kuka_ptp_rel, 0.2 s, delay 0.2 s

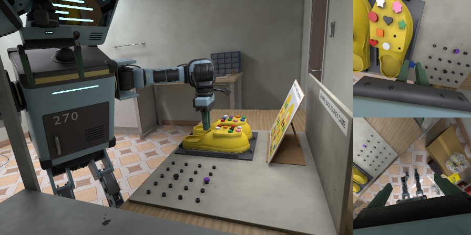R joints 139 26 -72 95 -63 114 -101, 419 -107 407, 0 0 -100, 0 -100 0, 110. L joints 107 66 -77 107 -91 95 -111, 473 371 147, 1 -1 -100, 48 -88 1, 19. Torso joints 425. Base. Camera 1091 -239 440, -77 58 -28, 62 78 -10

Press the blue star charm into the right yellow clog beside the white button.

L: PTP_REL {A1 -0.31, A2 0.86, A3 0.21, A4 -1.06, A5 -0.13, A6 -0.14, A7 -1.93}
L: GRIP(0.5)
